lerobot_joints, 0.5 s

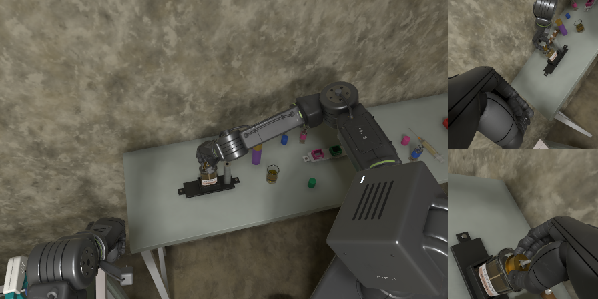R joints 92 47 -110 102 48 -61 82, 579 -208 1005, 2 0 -100, 99 -17 2, 18, tips 12 23 104, 20 52 104, 5 54 104, -8 36 47, -18 35 43. L joints 132 62 -111 112 120 -62 -11, 455 187 1256, 1 0 -100, -54 84 -1, 0, tips 17 -37 67, 14 -40 105, 5 -37 63, -8 -34 56, -18 -33 50. Torso joints 812. Base. Camera 129 285 1902, 39 -50 -78, -79 -61 0
{"right_j1.pos": 92.2, "right_j2.pos": 47.0, "right_j3.pos": -109.8, "right_j4.pos": 102.3, "right_j5.pos": 47.7, "right_j6.pos": -60.7, "right_j7.pos": 82.0, "right_grip.pos": 22, "right_thumb_x.pos": 12.1, "right_thumb_y.pos": 23.2, "right_thumb_z.pos": 103.8, "right_index_x.pos": 19.7, "right_index_y.pos": 52.3, "right_index_z.pos": 104.1, "right_middle_x.pos": 4.8, "right_middle_y.pos": 54.4, "right_middle_z.pos": 104.0, "right_ring_x.pos": -8.5, "right_ring_y.pos": 35.9, "right_ring_z.pos": 47.1, "right_little_x.pos": -18.3, "right_little_y.pos": 35.0, "right_little_z.pos": 43.0, "left_j1.pos": 132.1, "left_j2.pos": 61.8, "left_j3.pos": -111.4, "left_j4.pos": 111.5, "left_j5.pos": 120.1, "left_j6.pos": -61.7, "left_j7.pos": -10.8, "left_grip.pos": 0, "left_thumb_x.pos": 17.4, "left_thumb_y.pos": -37.0, "left_thumb_z.pos": 67.4, "left_index_x.pos": 14.4, "left_index_y.pos": -40.2, "left_index_z.pos": 104.6, "left_middle_x.pos": 4.9, "left_middle_y.pos": -36.5, "left_middle_z.pos": 62.7, "left_ring_x.pos": -8.2, "left_ring_y.pos": -33.9, "left_ring_z.pos": 55.6, "left_little_x.pos": -18.4, "left_little_y.pos": -32.7, "left_little_z.pos": 49.9, "t1.pos": 812.2, "forward.pos": 0.0, "left.pos": 0.0, "turn_left.pos": 0.0}

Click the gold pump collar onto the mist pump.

{"right_j1.pos": 90.9, "right_j2.pos": 46.3, "right_j3.pos": -110.4, "right_j4.pos": 101.0, "right_j5.pos": 47.5, "right_j6.pos": -59.8, "right_j7.pos": 82.1, "right_grip.pos": 3, "right_thumb_x.pos": 15.7, "right_thumb_y.pos": 50.4, "right_thumb_z.pos": 93.0, "right_index_x.pos": 17.8, "right_index_y.pos": 39.7, "right_index_z.pos": 99.8, "right_middle_x.pos": 5.2, "right_middle_y.pos": 42.1, "right_middle_z.pos": 99.7, "right_ring_x.pos": -8.6, "right_ring_y.pos": 36.1, "right_ring_z.pos": 47.0, "right_little_x.pos": -18.0, "right_little_y.pos": 35.0, "right_little_z.pos": 43.1, "left_j1.pos": 132.0, "left_j2.pos": 61.3, "left_j3.pos": -111.3, "left_j4.pos": 110.8, "left_j5.pos": 120.3, "left_j6.pos": -61.7, "left_j7.pos": -11.0, "left_grip.pos": 0, "left_thumb_x.pos": 17.4, "left_thumb_y.pos": -37.1, "left_thumb_z.pos": 67.3, "left_index_x.pos": 14.4, "left_index_y.pos": -40.5, "left_index_z.pos": 105.7, "left_middle_x.pos": 5.2, "left_middle_y.pos": -36.9, "left_middle_z.pos": 63.5, "left_ring_x.pos": -8.2, "left_ring_y.pos": -33.8, "left_ring_z.pos": 56.0, "left_little_x.pos": -17.7, "left_little_y.pos": -32.8, "left_little_z.pos": 50.0, "t1.pos": 811.2, "forward.pos": 0.0, "left.pos": 0.1, "turn_left.pos": 0.0}
